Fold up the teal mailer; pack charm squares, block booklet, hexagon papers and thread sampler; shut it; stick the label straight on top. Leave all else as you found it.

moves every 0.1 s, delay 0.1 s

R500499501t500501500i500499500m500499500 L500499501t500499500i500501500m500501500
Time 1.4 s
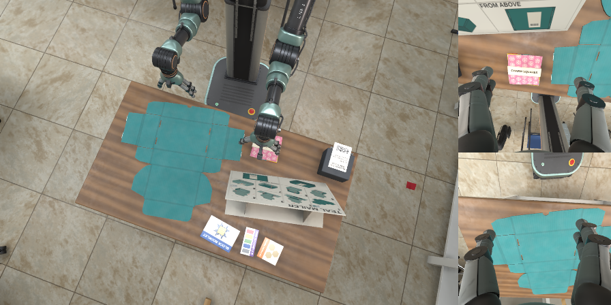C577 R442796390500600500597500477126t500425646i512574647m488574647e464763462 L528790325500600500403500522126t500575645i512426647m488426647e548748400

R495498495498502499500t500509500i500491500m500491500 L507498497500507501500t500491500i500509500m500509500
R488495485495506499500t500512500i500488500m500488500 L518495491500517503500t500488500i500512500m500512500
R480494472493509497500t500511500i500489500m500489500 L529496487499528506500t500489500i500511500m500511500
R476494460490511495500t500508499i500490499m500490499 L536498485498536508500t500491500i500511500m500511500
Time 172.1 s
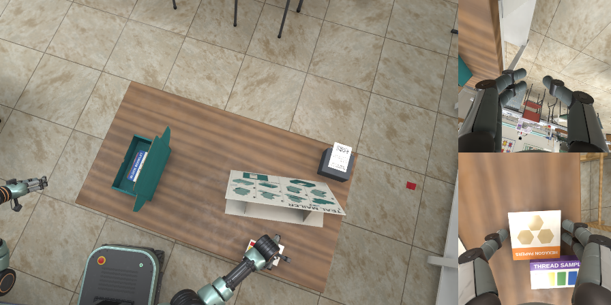C577 R543830222522597487459497409083t500450645i512548647m488552646e466755185 L302809294523586545403521508026t500522645i512479646m488480646e283798199

Rt500497500i500496500m500487500
Ri500499500m500498500
R499503500t500503501i500497500m500496501
Rt500506501
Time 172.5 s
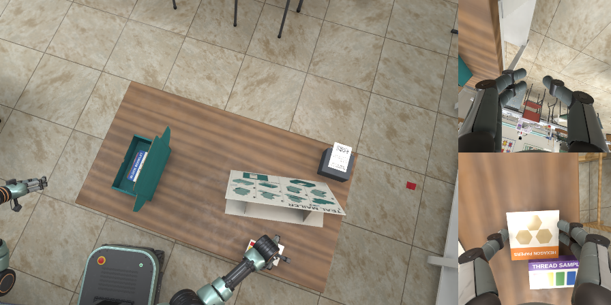C577 R542830222522597487459497409081t500448645i512544647m488548646e466755185 L303809294523586545403521508026t500522645i512479646m488480646e283798199

Rt500510500i500491499m500490500
Rt500510500i500490500m500488500
R499501499t500511500i500490500m500486500
R499493500t500512500i500491500m500485500
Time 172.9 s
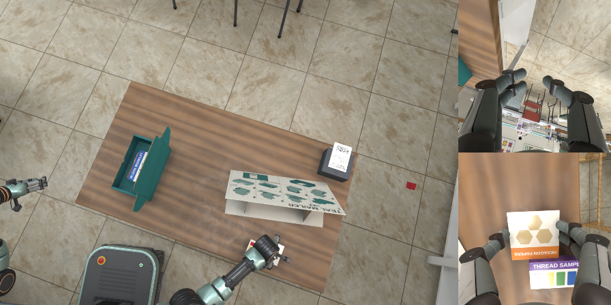C577 R542830222522596486459497409076t500450646i512541646m488547646e466755185 L302809294523586545403521508026t500522645i512479646m488480646e283798199

R499483500t500514499i500491499
R499470501502498500500
R496460504503496501500
R493451512503492502500
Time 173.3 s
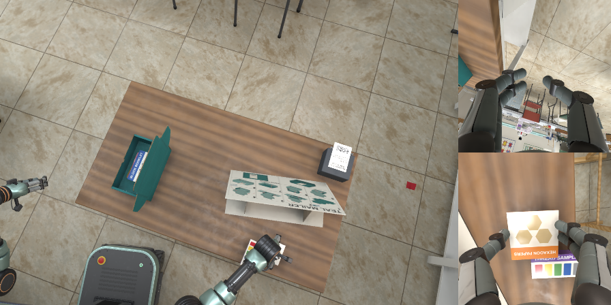C577 R542819223522597489462498408075t500450645i512540646m488546647e469750178 L303809294523586545403521508026t500522645i512479646m488480646e283798199

R489447519503489502500
R486444524503487501500
R484444525502486500500
R483443525501486500500
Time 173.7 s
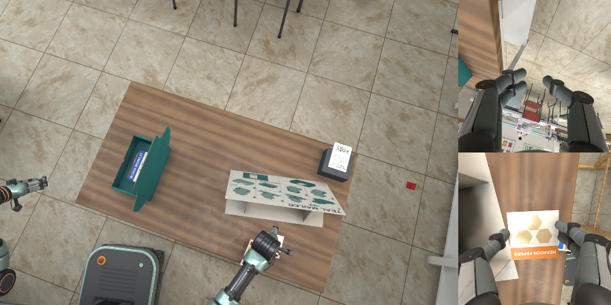C577 R537797233522597496479501402075t500450645i512540646m488546647e473739174 L303809294523586545403521508026t500522645i512479646m488480646e283798199

R483442525501486499500
R484443523501486498500
R486444523502486497500
R487443524504486497500
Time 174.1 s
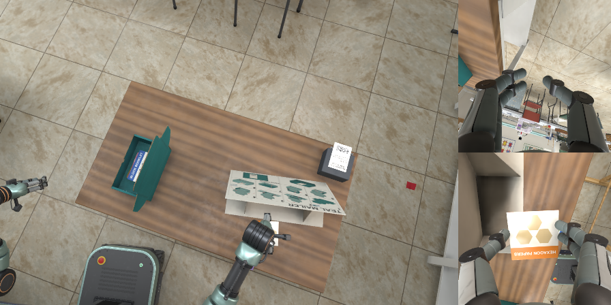C577 R531773244525597503500503400075t500450645i512540646m488546647e474735178 L303809294523586545403521508026t500522645i512479646m488480646e283798199

R487443525506486497500
R486444527508486496500
R485445528511486495500
R484446529514484494500
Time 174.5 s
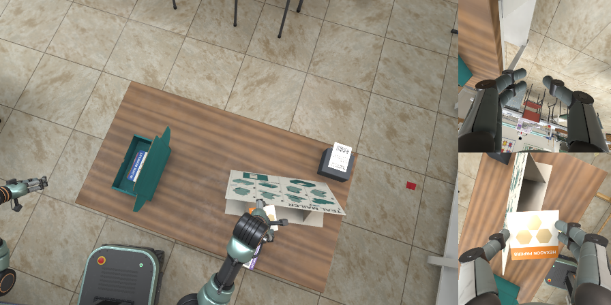C577 R526749257528594520521514403075t500450645i512540646m488546647e473735187 L303809294523586545403521508026t500522645i512479646m488480646e283798199

R485452530516484494500
R494470531514493501500
R505489531510503510500
R500500537505505514500
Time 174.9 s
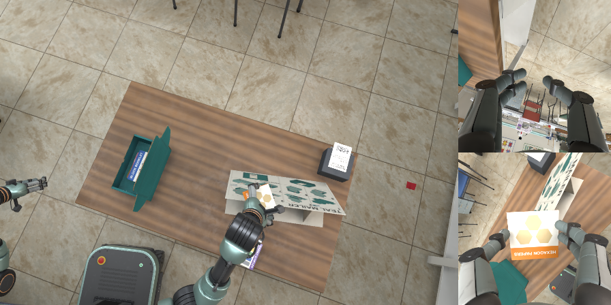C577 R524736270524589540530533410075t500450645i512540646m488546647e470733199 L303809294523586545403521508026t500522645i512479646m488480646e283798199

R481502543499500513500
R463499546495496511500
R452493543493492506500
R449488538493490502500
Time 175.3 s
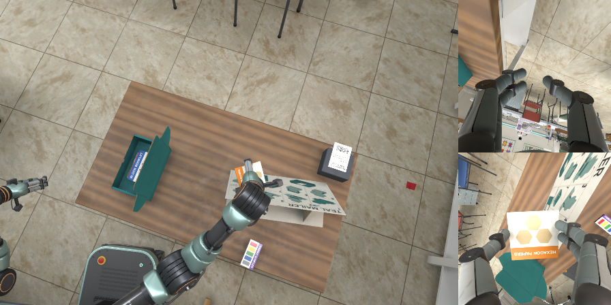C577 R512736289507593536529533410075t500450645i512540646m488546647e459724221 L303809295522586545403521508026t500522645i512479646m488480646e283798199

R449486536494489499500
R451485535496488496500
R450485536497487494500
R449485535498487492500
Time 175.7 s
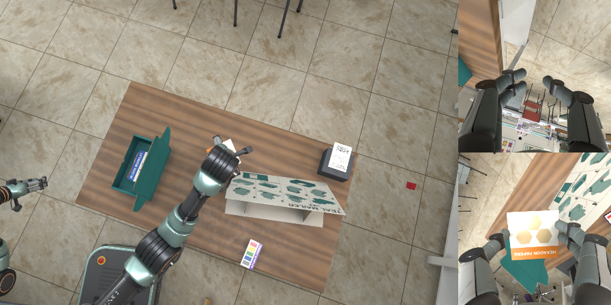C577 R491730305506595530546524415075t500450645i512540646m488546647e446717234 L303809294523586545403521508026t500522645i512479646m488480646e283798199

R447487534499487491500
R446490531500486491500
R444494529500486491500
R443499527500486491500
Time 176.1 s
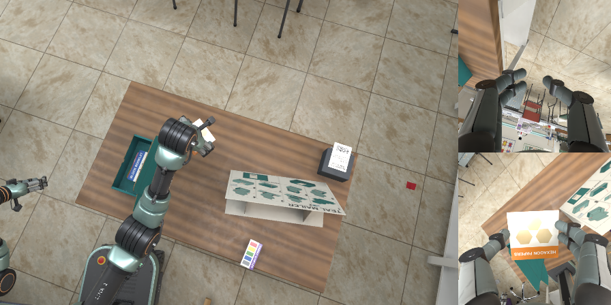C577 R469727320512594531565516426075t500450645i512540646m488546647e432717243 L303809294523586545403521508026t500522645i512479646m488480646e284798199

R442504524501485492500
R442510521501485493500
R442516517501486493500
R441521513501486494500
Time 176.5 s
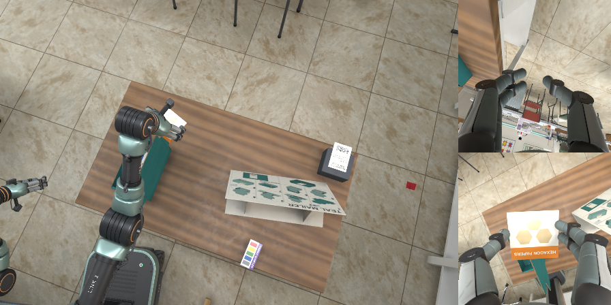C577 R444731330516592535581508442075t500450645i512540646m488546647e418726249 L303809294523586545403521508026t500522645i512479646m488480646e284798199

R443525509501486496500
R446528504501487497500
R447533500500487498500
R450537495500489499500
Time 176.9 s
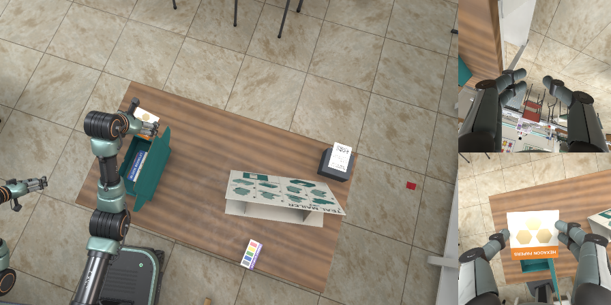C577 R421743333514591539591503459075t500450645i512540646m488546647e405740249 L302809294523586545403521508026t500522645i512479646m488480646e284798199

R455541491499490501500
R459546486497491501500
R466547483496493501500
R471552479494495502500
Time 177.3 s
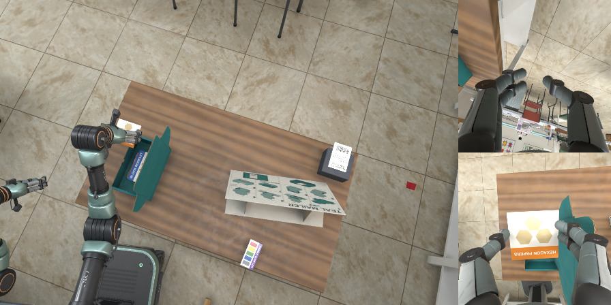C577 R403763328508592537596503471075t500450645i512540646m488546647e394757243 L302809294523586545403521508026t500522645i512479646m488480646e283798199

R480553477493497502500
R487554476492499501500
R494556477493501500500
R501554480495502499500
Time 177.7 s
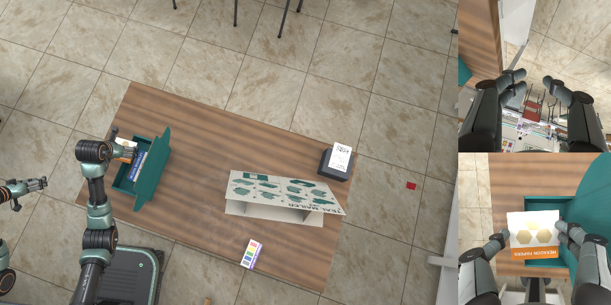C577 R396786318506596527596502472075t500450645i512540646m488546647e388770234 L302809294523586545403521508026t500522645i512479646m488480646e283798199

R507552484497503498500
R510545488498504497500
R510534491499503498500
R508520494499502499500
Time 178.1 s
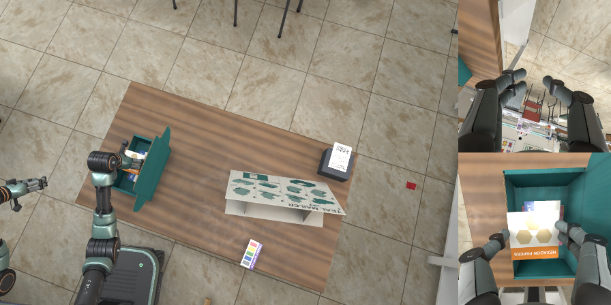C577 R400806313510597524595498468075t500450645i512540646m488546647e388779225 L302809294523586545403521508026t500522645i512479646m488480646e283798199

R504508496
hold
hold
hold
hold
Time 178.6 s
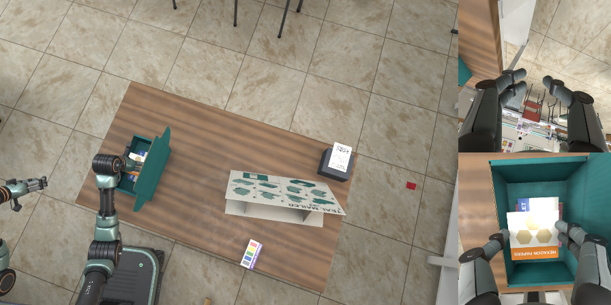C577 R401808312511597523594497467075t500450645i512540646m488546647e389780225 L302809294523586545403521508026t500522645i512479646m488480646e283798199

hold
R500498500
hold
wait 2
R508507496
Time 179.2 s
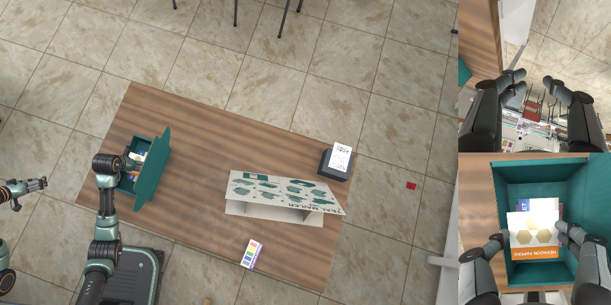C577 R401808313511597523594497467075t500450645i512540646m488546647e389780225 L302809294523586545403521508026t500522645i512479646m488480646e283798199

R514517493501500500500
R511527494
R504531497
R500526499
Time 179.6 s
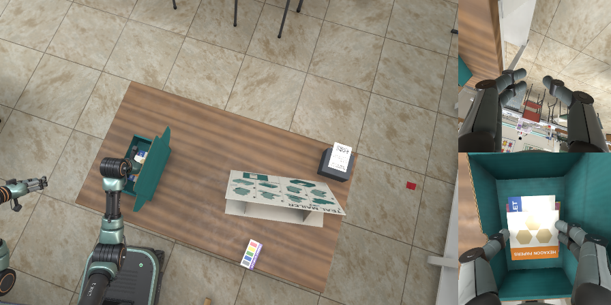C577 R405818311511597524594498467075t500450645i512540646m488546647e392783221 L303809294523586545403521508026t500522645i512479646m488480646e283798199

R499520499t500510500i500493500m500490499
R500510499t500503500i500498500m500496500
R500504498t500499500i500501500m500501500
R500501498t500498500i500502500m500502500
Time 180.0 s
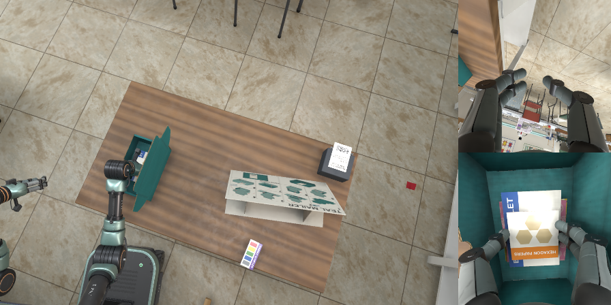C577 R405824311511597524594497467077t500449645i512540646m488547647e392784219 L302809294523586545403521508026t500522645i512479646m488480646e283798199

R500501499t500497500i500504500m500503500
R500501499t500496500i500506500m500504500
Rt500493500i500516500m500508500
Rt500497500i500518500m500505500
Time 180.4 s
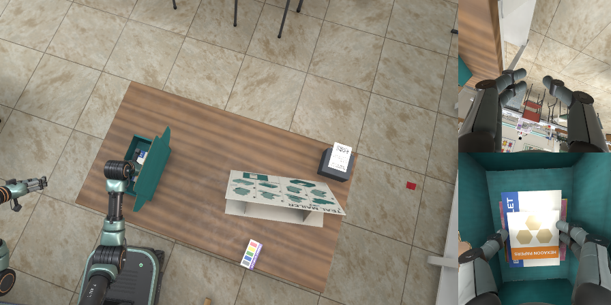C577 R405824311511596524594497467086t500445645i512545646m488552647e392784219 L302809294523586545403521508026t500522645i512479646m488480646e283798199

Ri500516500
R500497499t500501500i500504500
R500483499i500498500
R500466499t500507500m500497500
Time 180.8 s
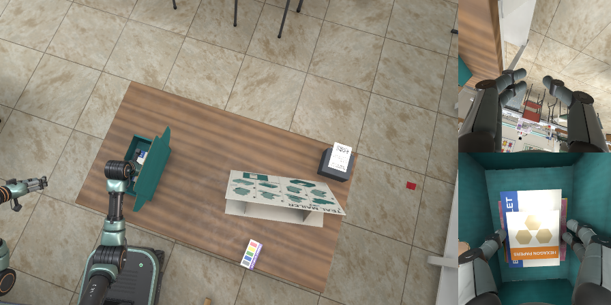C577 R405822311511597524594497467095t500444645i512558646m488555647e392784220 L302809294523586545403521508026t500522645i512479646m488480646e283798199

R498458501500496500500t500506500i500489500m500490500
R496457503499490499500t500509500i500488500
R494457507497479498500t500500501i500498500m500499500
R492457511496467498500t500497500i500498500m500499500
